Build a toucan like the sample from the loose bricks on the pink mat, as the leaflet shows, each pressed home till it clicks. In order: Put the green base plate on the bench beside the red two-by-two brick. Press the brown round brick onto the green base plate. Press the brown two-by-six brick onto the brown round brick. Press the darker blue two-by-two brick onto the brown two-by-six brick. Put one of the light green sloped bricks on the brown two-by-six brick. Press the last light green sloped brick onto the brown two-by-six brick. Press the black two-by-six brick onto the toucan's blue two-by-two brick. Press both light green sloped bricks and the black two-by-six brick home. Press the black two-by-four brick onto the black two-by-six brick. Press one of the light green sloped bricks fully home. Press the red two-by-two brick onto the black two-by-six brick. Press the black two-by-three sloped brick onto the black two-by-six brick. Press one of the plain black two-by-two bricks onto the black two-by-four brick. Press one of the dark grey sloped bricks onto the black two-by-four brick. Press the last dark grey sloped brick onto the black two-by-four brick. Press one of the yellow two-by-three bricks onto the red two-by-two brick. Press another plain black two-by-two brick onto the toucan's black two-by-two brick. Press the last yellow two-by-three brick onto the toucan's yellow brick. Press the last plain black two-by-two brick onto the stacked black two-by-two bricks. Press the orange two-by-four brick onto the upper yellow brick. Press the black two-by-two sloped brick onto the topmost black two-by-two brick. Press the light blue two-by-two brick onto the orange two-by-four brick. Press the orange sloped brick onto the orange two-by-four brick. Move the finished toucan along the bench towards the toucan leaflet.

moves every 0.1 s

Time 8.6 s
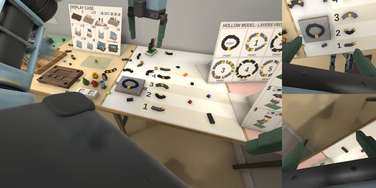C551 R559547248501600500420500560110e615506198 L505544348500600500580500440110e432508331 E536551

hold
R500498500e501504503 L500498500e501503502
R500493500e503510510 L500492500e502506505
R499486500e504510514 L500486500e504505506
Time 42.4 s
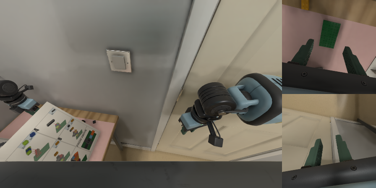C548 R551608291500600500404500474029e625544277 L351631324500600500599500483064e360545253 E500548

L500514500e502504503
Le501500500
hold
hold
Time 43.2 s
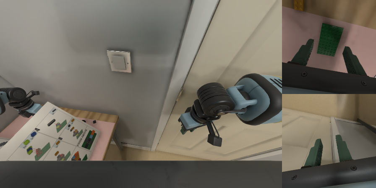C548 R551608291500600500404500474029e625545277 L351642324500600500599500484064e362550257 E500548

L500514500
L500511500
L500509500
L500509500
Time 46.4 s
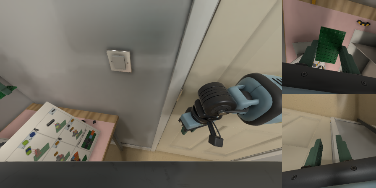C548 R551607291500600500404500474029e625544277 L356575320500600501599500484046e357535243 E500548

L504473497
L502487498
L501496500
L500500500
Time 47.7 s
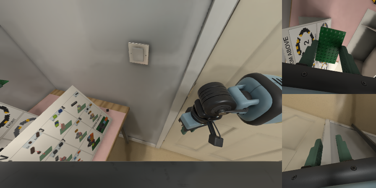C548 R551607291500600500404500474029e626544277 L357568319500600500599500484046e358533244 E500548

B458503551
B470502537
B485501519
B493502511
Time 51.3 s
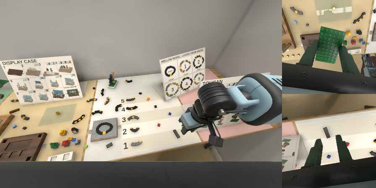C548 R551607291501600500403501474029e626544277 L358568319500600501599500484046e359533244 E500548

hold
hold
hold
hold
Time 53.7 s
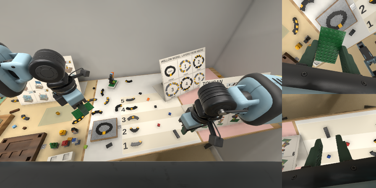C548 R551607291500600500404500474029e625544277 L440594308500600500574500433046e373529272 E500548

L551516494500510500500
L551516494500510499500e538499535
L551516494500510499500e540500533
L550516494500510500500e545503532
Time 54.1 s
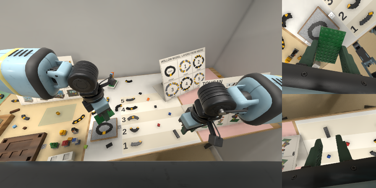C548 R551608291500600500404500474029e625544277 L462601305500600500563500422046e389529287 E500548

L550516494500511500500e546506529
L551515494500510499500e547507525
L551516494500510499500
L551517494500510500500
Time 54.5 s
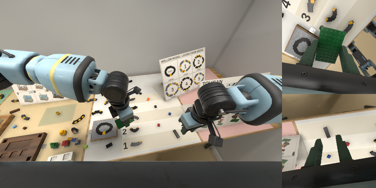C548 R551608291500600500404500474029e625544277 L484608302500600499550500414046e410533299 E500548

L551517494501510500500
L550519494501510499500e550513511
L548522494500510499500e549514507
L544527494500510499500
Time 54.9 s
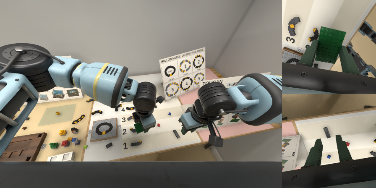C548 R551608291500600500404500474029e625544277 L506617299500600500537500407046e433539304 E500548

L539533495500511500500
L526542497500511500500
L513546499501510499500
L504540500501507499500e510523497
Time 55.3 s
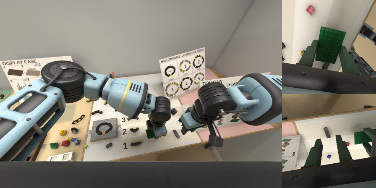C548 R551608291500600500404500474029e625544277 L518634298500600500522500402046e446551304 E500548

L500529500500505500500e506515498
L499515500500503500500
L499506500
hold
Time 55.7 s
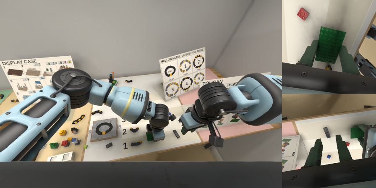C548 R551607291500600500404500474029e625544277 L519642298500600500517500401046e448555303 E500548

hold
L500504500
L500507500
L500509500
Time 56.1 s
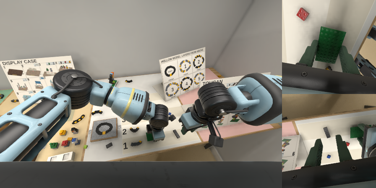C548 R551607291500600500404500474029e625544277 L519643298500600500517500401046e448556303 E500548

L500510500
L500510500
L500508500
hold
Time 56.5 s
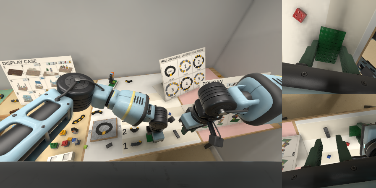C548 R551607291500600500404500474029e625544277 L519647298500600500517500401046e449559302 E500548

L500501500
hold
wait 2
L500500500500500500518
hold
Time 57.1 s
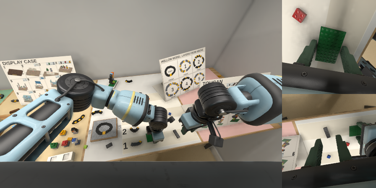C548 R551607291500600500404500474029e625544277 L519647298500600500517500401059e449559302 E500548

hold
hold
L500499500
L500493500
L500485500
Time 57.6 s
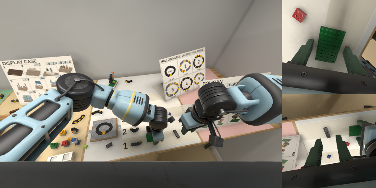C548 R551607291500600500404500474029e625544277 L519646298500600500517500401064e449558302 E500548

L500475500
L499466500e495476503
L494457501e489470503
L486454502e481469503
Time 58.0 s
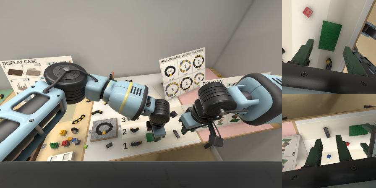C548 R551607291500600500404500474029e625544277 L518635298500600500517500401064e446549304 E500548

L471463502e467474502
R498500501501499501470 L456476502500499500466e455480500
R487500508505492507500 L448486503e448486497
R475501515509485513500 L446494503e447491493
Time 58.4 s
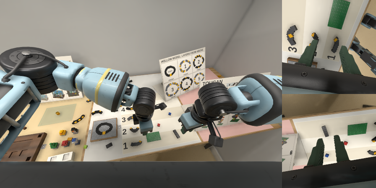C548 R548608292496600503405497469015e626545276 L501620299500600501518500402042e428539304 E500548

R468501519513481517500 L445498504e447494489
R465500521517479519500 L445500504e447495485
R464501522519478518500 L445501503e448496481
R464499522521479517500 L445500503499499501500e449496477
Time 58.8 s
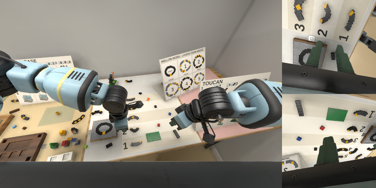C548 R534608301468593520421486440000e626549275 L477619301501600500518500402030e404537297 E500548

R464499522523480516500 L445500504e452497474
R465499521523481516500 L445501503e452499470
R469499518522484513500 L445500503e454500466
R475498514519488510500 L445500504e457500463
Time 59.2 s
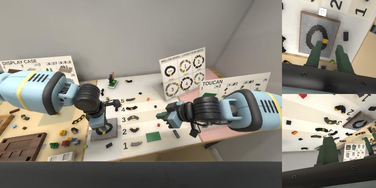C548 R519608310442574535444495417000e625557275 L453619302500600500519500402030e383536284 E500548

R486499508511494506500 L445500504500499500500e462501461
L446500503
R500500500 L446500503
L445501503
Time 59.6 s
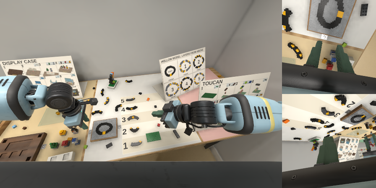C548 R516607312437567538449500414000e625559275 L429619304501600500519500402030e367538266 E500548

L445500504
L445500504
L446500504e486504466
L446500504500499500500e489507468
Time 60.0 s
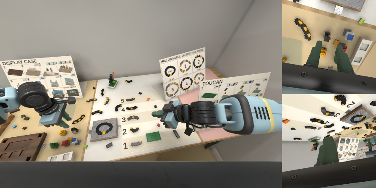C548 R516607312437567538448500414000e625559275 L405619306500600500519500402030e359541249 E500548

L446500503e491510470
L445501502
L445500504
L445500504500499501500
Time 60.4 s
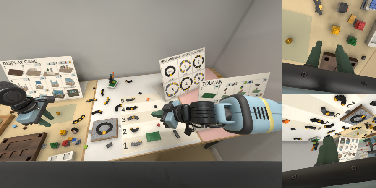C548 R516608312437567538448500414000e625560276 L382620308501600500520500402030e355545237 E500548

L445500504
L445500504
L446500504
L446501503
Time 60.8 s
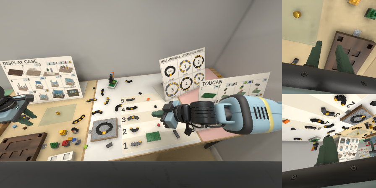C548 R516608312437567538448500414000e625560276 L358620309500600500521500402030e355546234 E500548

L446503503
L446507504
L450515504500499501500e504499521
L456523503e506501526
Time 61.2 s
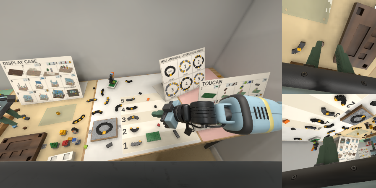C548 R516608312437567538448500414000e625560276 L337622311501600500521500402030e356546240 E500548

L471525503
L487524501
L497515500
hold
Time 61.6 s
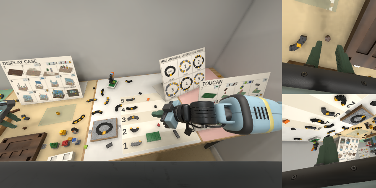C548 R516608312437567538448500414000e625559275 L327632311500600500522500402030e358548247 E500548

L500501500
hold
hold
L499510500500510500500
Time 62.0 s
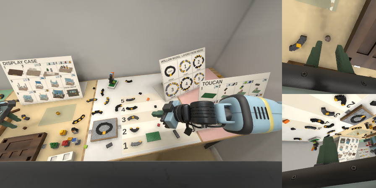C548 R516608312437567538448500414000e625559275 L327633311500600500522500402030e358548247 E500548

L497521500500518499500
L496525501500515499500
L497523501500508500500
L498519501
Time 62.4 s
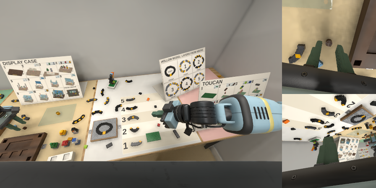C548 R516608312437567538448500414000e625559275 L325642311500600500502500400030e360552252 E500548

L499516500
L500510500
L500503500500501500500
L500500500
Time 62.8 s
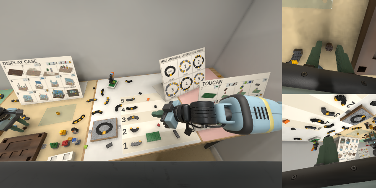C548 R516608312437567538448500414000e625559275 L325647311500600500501500400030e361555254 E500548

hold
L500500500500500500470
hold
hold
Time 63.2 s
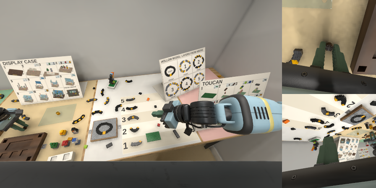C548 R516608312437567538448500414000e625559275 L325647311500600500501500400015e361555254 E500548

hold
R500500500499501501500 L500497500
R504502497491507505500 L500485500
R508504494483513510500 L500470500e494482486
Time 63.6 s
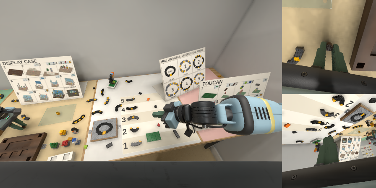C548 R517608311436567537443490419000e626560274 L325642311500600500501500400014e361554252 E500548

R510504492479517512500 L502457500500499500500e492479482
R511505491477519512500 L508452499e492480477
R511505492476519512500 L522458498500499500500
R511506492475519512500 L537470497500499500500
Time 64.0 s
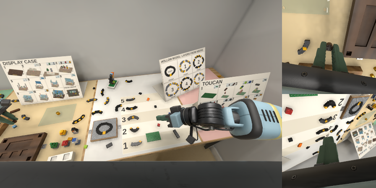C548 R522611308433567532429454447000e630563268 L332624311500600501502501400014e357546243 E500548

R511507492475519512500 L548482497499499500500
R511507492475519511500 L552489497499499499500
R511507492475518510500 L554495497500498499500
R510507492475518510500 L554499496
